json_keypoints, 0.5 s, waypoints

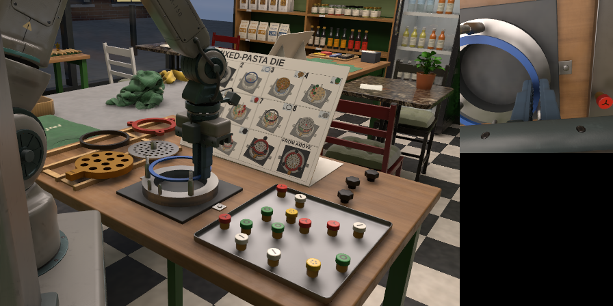R 283 -338 70, 0 0 -100, -82 -58 0, 8. Base. Camera -528 -142 437, 89 -28 -36, -29 -96 3
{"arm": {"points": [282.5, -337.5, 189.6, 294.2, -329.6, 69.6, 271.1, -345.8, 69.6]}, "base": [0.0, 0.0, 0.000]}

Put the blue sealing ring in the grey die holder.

{"arm": {"points": [281.1, -335.7, 161.9, 289.9, -330.7, 41.9, 273.6, -342.2, 41.9]}}
